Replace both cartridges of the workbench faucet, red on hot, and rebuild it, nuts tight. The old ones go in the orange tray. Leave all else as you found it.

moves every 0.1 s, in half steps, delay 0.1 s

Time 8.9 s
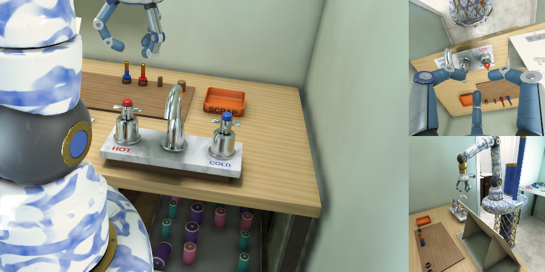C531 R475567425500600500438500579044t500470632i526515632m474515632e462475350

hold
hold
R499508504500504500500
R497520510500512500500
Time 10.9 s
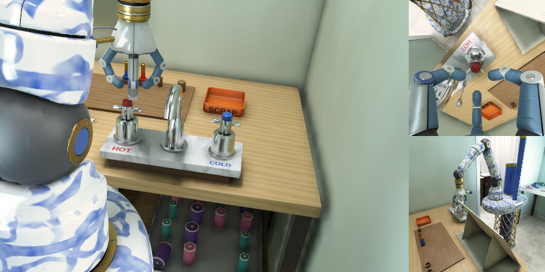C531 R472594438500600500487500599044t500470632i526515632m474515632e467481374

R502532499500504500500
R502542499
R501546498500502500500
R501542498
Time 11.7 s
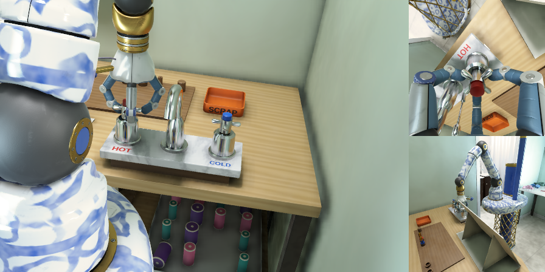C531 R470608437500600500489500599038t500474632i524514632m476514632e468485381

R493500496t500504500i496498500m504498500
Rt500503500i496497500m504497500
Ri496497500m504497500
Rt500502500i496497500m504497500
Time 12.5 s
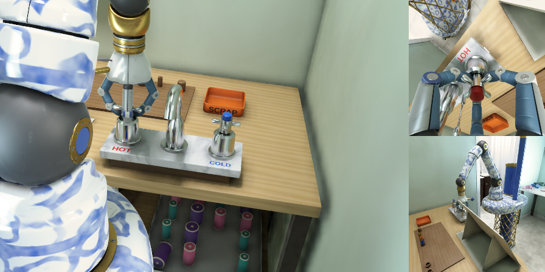C531 R470608436500600500489500599025t500481633i520512633m485509632e468485381

Rm504498500
Rm504498500
Rm504497500
Rt500501500i498499499m501499499
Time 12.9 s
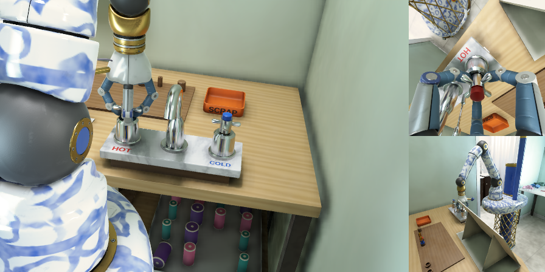C531 R470608436500600500489500599023t500479633i520512633m488507633e468485381

Rt500504498i495497497m504498497
Rt500505497i493496496m505497495
R500498500t500502499i498499499m502499498
R500486500i498499499m503498498
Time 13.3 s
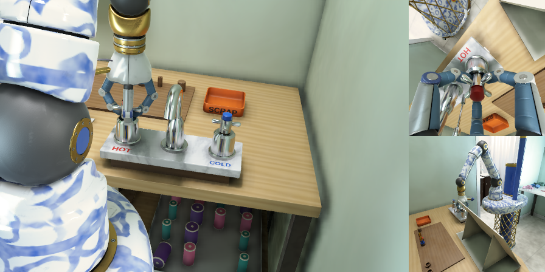C531 R470608436500600500489500599019t500481632i518510631m489507632e468485381

R500472500t500502499
R499456502i497498499
R502444507t500503498i497498498m504497497
R506454523t500504498i496497498m505497497
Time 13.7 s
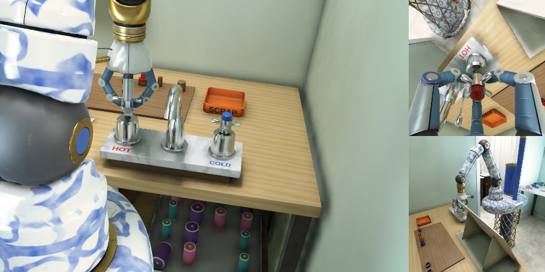C531 R470597437500600500490500599019t500481632i518510631m489507632e467482376

R513474541i495497497m505497496
R520498566
R525516585t500504498
R526526594
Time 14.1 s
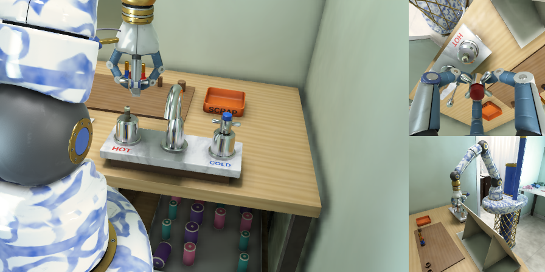C531 R474597450500600500489500599019t500481632i517510631m490507631e469487384

R529528597m504497498
R529526598
R529526598
R529528598
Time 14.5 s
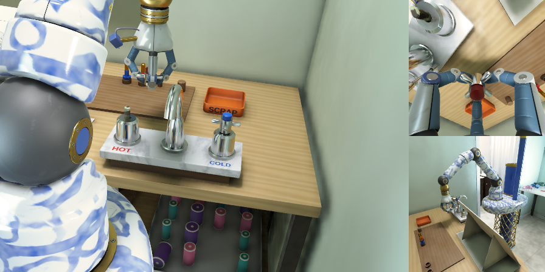C531 R481604473500600499489501599019t500481632i517510631m489507632e473501400

R529530597
R529536592
R525546585
R518564564
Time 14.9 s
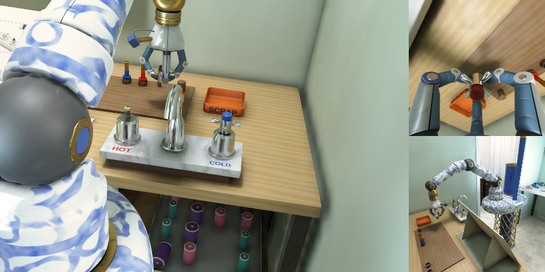C531 R486611490500600499489501599019t500481632i517510631m489507632e476521415

R513574539
R507568519
R502558507
R499540502
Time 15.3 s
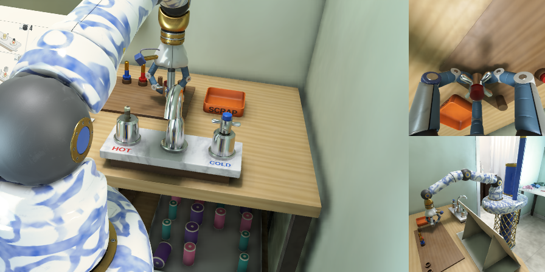C531 R488627496500600499489501599019t500481632i517510631m489507632e476535420

R500524500
hold
hold
Rm504496497
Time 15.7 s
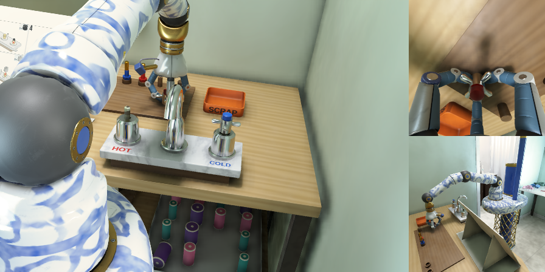C531 R488628496500600500489500599019t500481632i517510631m489507632e476537420

R500500500
hold
R500504500
R500508500
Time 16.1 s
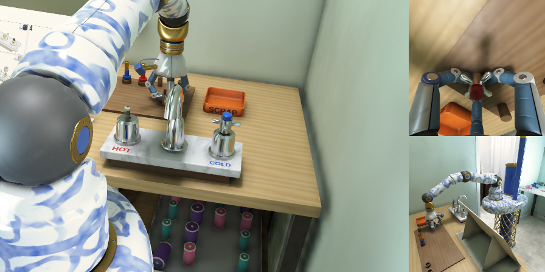C531 R488629496500600500489500599019t500481632i517510631m489506632e476537420

R501510498
R501510498
R500510500
R500498500
